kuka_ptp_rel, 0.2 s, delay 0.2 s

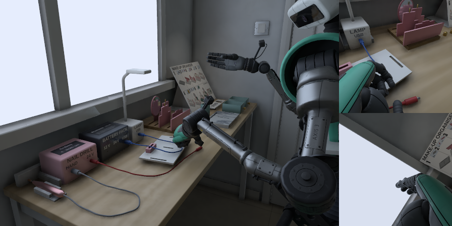R joints 21 14 -10 136 19 -43 99, 534 -78 344, 48 86 17, 87 -48 1, 96, tips 15 -12 123, 21 106 124, 4 106 125, -13 107 122, -28 104 102. L joints -8 45 13 125 70 -58 23, 442 230 42, -3 -61 -80, -100 3 1, 14, tips 17 -27 106, 18 -67 108, 7 -44 74, -10 -40 66, -22 -39 60. Torso joints 183. Base. Camera -33 933 417, 62 -73 -29, -77 -64 -1

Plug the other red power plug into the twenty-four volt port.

L: PTP_REL {A1 0.48, A2 -0.20, A3 -3.83, A4 2.57, A5 -9.24, A6 -0.79, A7 4.80}
L: GRIP(13.6)
